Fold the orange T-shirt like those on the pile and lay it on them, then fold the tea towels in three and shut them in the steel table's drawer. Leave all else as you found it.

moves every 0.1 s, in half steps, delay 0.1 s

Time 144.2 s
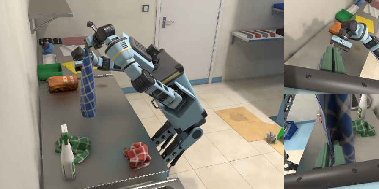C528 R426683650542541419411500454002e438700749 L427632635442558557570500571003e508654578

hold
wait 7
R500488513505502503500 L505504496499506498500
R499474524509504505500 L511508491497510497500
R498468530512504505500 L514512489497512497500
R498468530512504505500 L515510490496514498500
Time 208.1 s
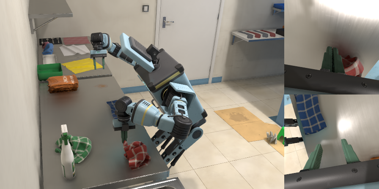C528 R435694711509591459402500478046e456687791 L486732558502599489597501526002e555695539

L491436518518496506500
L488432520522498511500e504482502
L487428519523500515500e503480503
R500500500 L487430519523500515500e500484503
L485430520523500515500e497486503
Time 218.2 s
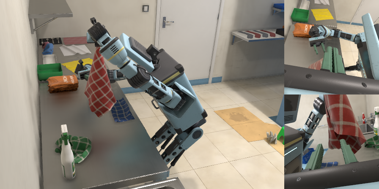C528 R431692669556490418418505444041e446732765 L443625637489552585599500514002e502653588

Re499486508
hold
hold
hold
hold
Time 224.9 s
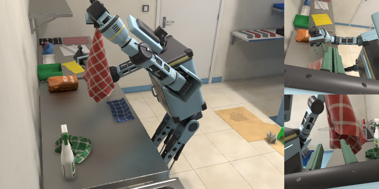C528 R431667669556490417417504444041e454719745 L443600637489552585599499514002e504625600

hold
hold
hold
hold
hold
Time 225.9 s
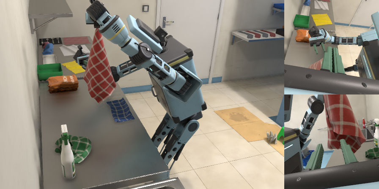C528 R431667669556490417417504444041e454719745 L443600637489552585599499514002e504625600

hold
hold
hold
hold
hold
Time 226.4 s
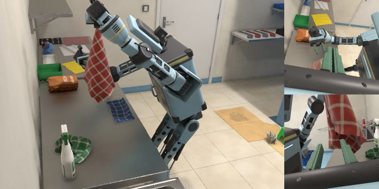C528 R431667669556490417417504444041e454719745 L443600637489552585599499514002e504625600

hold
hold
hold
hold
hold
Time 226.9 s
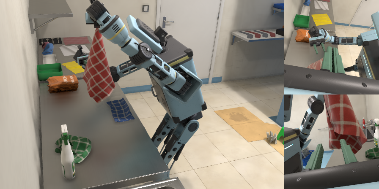C528 R431667669556490417417504444041e454719745 L443600637489552585599499514002e504625600

hold
hold
hold
hold
hold
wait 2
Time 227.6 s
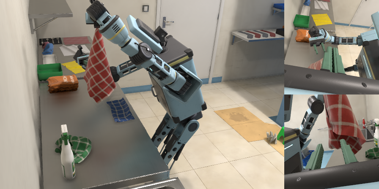C528 R431667669556490417417504444041e454719745 L443600637489552585599499514002e504625600

hold
hold
hold
hold
hold
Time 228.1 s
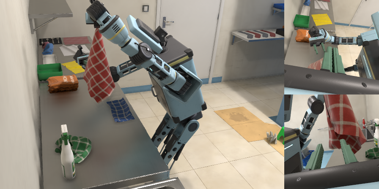C528 R431667669556490417417504444041e454719745 L443600637489552585599499514002e504625600

hold
hold
hold
hold
hold
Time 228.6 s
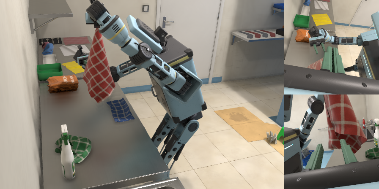C528 R431667669556490417417504444041e454719745 L443600637489552585599499514002e504625600

hold
hold
hold
hold
hold
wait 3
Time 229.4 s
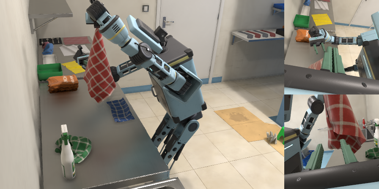C528 R431667669556490417417504444041e454719745 L443600637489552585599499514002e504625600

hold
hold
hold
hold
hold
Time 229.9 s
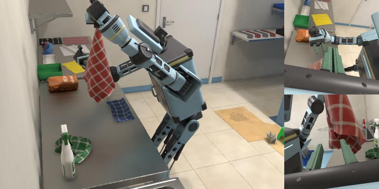C528 R431667669556490417417504444041e454719745 L443600637489552585599499514002e504625600

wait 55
R500506490495492497494
R499512480491484495500
R498516473488480495500
R498514473488480495500
R500514474488480495500
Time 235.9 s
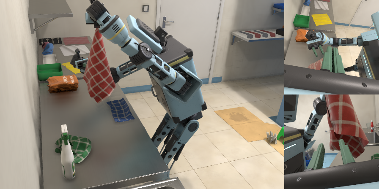C528 R431670664566481427426502433035e454718736 L443600637489552585599499514002e504625600

R501514476489482496500
R508510475492488496497
R515502475497494497500
R520500474499496498500
R520500474500496500500
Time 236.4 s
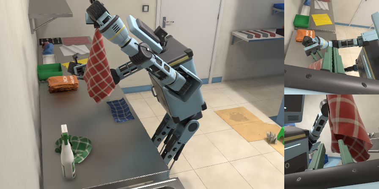C528 R434672657572474436434500425032e455717727 L444600637489552585599499514002e504625600

R518502472500496500500
R517502476499496498500
R511502485
hold
R500500500
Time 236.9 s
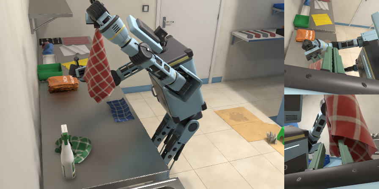C528 R437672652574474438435500424032e457718723 L444600637489552585599499514002e504625600

hold
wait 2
R502498499
R506494495
R511492488
R516490485501500502500
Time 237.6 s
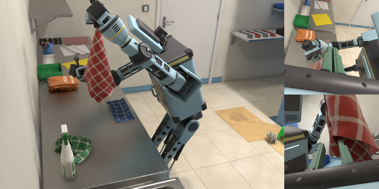C528 R438672652574474438435500424032e457718723 L443600637489552585599499514002e504625600

R516488485
R514488486
R514488486
R512484490
R509480492
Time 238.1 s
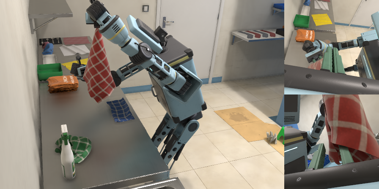C528 R442668647574475438435500424032e457717721 L443600637489552585599499514002e504625600

R508476494
R508476494
R505486496
R502496499
hold
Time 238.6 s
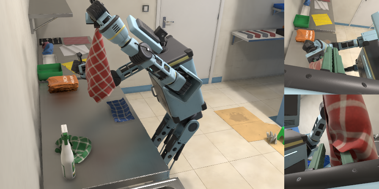C528 R444664646574475438435500424032e457716719 L444600637489552585599499514002e504625600

hold
R500500500500500500469
hold
hold
hold
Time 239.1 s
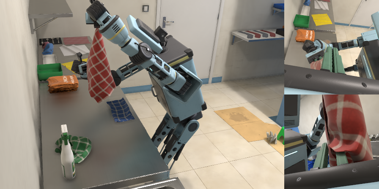C528 R444664646574475438435500424003e457716719 L444600637489552585599499514002e504625600

hold
hold
hold
hold
R488496510
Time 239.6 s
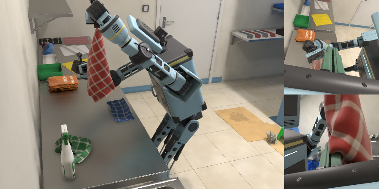C528 R444664646574475437435500424002e457716719 L443600637489552585599499514002e504625600

R475492523
R470490530501500502500e482478520
R472490528
R472490526
R475490526501498502500
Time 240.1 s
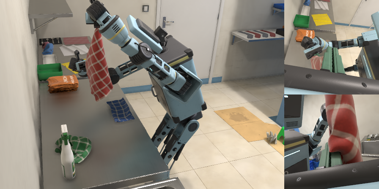C528 R437661652574475437435500424002e453711723 L443600638489552585599499514002e504625600

R494490531504494505500
R514488533505490506500
R524486535505486506500
R524486532505486506500
R514492520504492505500 L500500500
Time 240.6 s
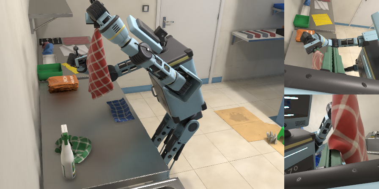C528 R438658661580481443442500419002e451708726 L444600637489552585599499514002e504625600

hold
R500500500
hold
hold
hold
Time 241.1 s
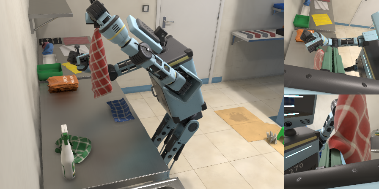C528 R439657662581483444443500418002e451708726 L443600637489552585599499514002e504625600

hold
hold
hold
hold
hold
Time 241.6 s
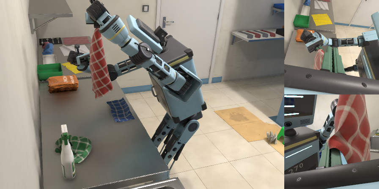C528 R439657662581483444443500418002e451708726 L443600637489552585599499514002e504625600

hold
hold
hold
hold
hold
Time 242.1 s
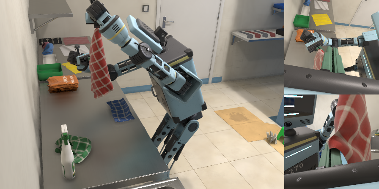C528 R439657662581483444443500418002e451708726 L443600637489552585599499514002e504625600

hold
hold
hold
hold
hold
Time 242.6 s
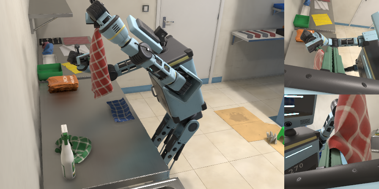C528 R439657662581483444443500418002e451708726 L443600637489552585599499514002e504625600

hold
hold
hold
hold
hold
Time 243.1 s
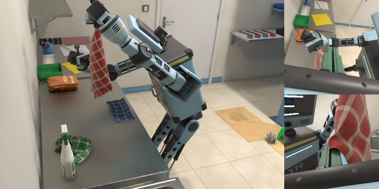C528 R439657662581483444443500418002e451708726 L443600637489552585599499514002e504625600

hold
hold
hold
hold
hold
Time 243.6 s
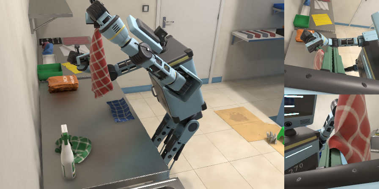C528 R439657662581483444443500418002e451708726 L443600637489552585599499514002e504625600

hold
hold
hold
hold
hold
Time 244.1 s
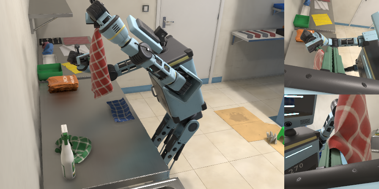C528 R439657662581483444443500418002e451708726 L443600637489552585599499514002e504625600

hold
hold
hold
hold
hold
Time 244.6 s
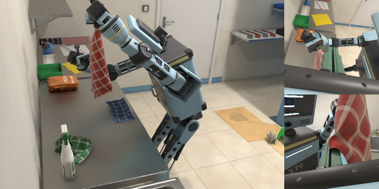C528 R439657662581483444443500418002e451708726 L443600637489552585599499514002e504625600

hold
hold
hold
R514504489499500498500
R527510476497502497500
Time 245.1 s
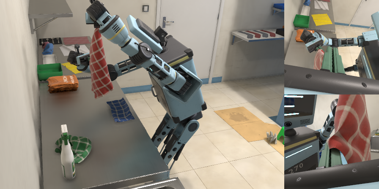C528 R440657662581483444443500418002e452709726 L443600637489552585599499514002e504625600

R531512469497502497500
R531512469497502497500
R530512470499502498500
R528512472499502498500
R517506483499502498500
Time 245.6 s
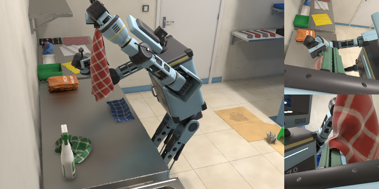C528 R448661654580480443442500419002e456716723 L443600637489552585599499514002e504625600

hold
hold
hold
R500500500500500500523
hold
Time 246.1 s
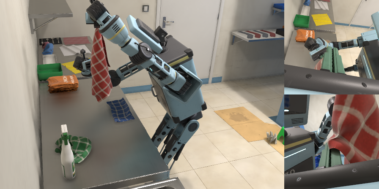C528 R449661653579479442441500419002e456717722 L443600638489552585599499514002e504625600

hold
R498502501
hold
R498504501501502502505e498498510
R495518504e500504516
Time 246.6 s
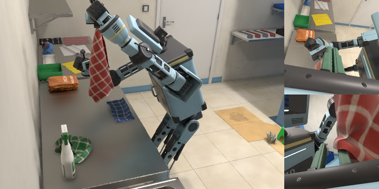C528 R449662653579479442441500419030e456717723 L443600637489552585599499514002e504625600

R492534506503504503500
R489544509503506503500
R489540512502506506504
R487524521504506505500
R483508532504510505500
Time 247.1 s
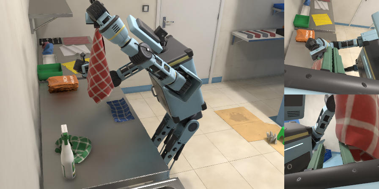C528 R447670655577483438437500422034e457720729 L443600637489552585599499514002e504625600

R481502536504512505500
R479500538504512505500
R479498538504512505500
R481498534504512505500
R488500523
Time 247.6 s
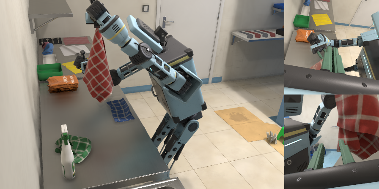C528 R442671665570489429429500430034e456721738 L443600637489552585599499514002e504625600

hold
hold
hold
hold
hold
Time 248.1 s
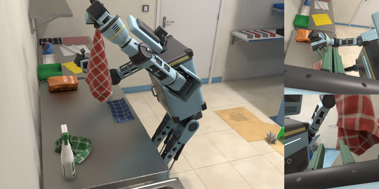C528 R441671667569490428428499431034e456721739 L443600637489552585599499514002e504625600

R500496503504506502506 L497500500500490500500
R498492507508512504500 L496500501500480500500
R498490507508514504500 L496502498500478500500
R498490507507514505500 L496500498500478500500
R496492508508516504500 L494500499500476500500
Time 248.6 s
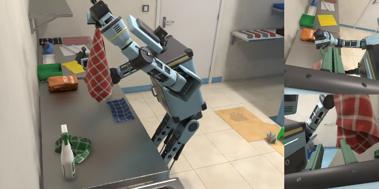C528 R440669668563495422422501437040e456721744 L443600638478553582596500527002e505630589

R496490511508516504500 L494500499500476500500
R498492510508514504500 L496500498500478500500
R496490508507514505500 L496500498500478500500
R496492508508514506500 L494500499500478500500
R498490510508514504500 L494500499500476500500
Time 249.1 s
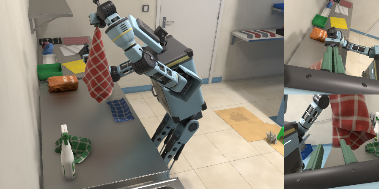C528 R439667670551504414414502449040e455719750 L441600637460553575588499547002e509631582

R498490510508514504500e496486529 L496500498500476500500
R496490508508514504500e496486529 L496500498500476500500
R496492508509514505500 L496500498500478500500
R496492508508514504500 L496502498497478500500
R498490510507514505500 L496500498497476500500
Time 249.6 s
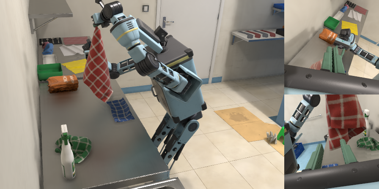C528 R439664673539513409408502461040e454715757 L440601637445553565576499565002e513631578

R498490510507514505500 L496500498500476500500
R498490510508514504500 L497500497500478500500
R496492508508514504500 L496500495499478498500
R495494504508512504500 L496498498500478500500
R494496502507510502500 L494500499500478500500
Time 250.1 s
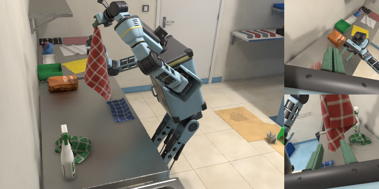C528 R438662675526520406404500474040e453711763 L439601636433554551560500580002e517628577

R494494499506508501500 L494500499500478500500
R494494499504510499500 L494500499499478498500
R494496499504510499500 L496500498499480498500
R494496499506510501500 L494500499500480500500
R495496497506508501500 L494500499500478500500
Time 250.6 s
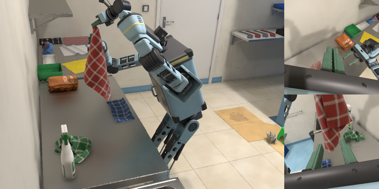C528 R436660675517525405402502482040e452708765 L437601636425555536543500590002e519624579

R493496498504508502500 L496500498500478500500
R494496499504510502500 L497500500500480500500
R494494499506510501500 L496500498499480498500
R494494499506510501500 L496500498499478498500
R494496499504510499500 L496500498500478500500
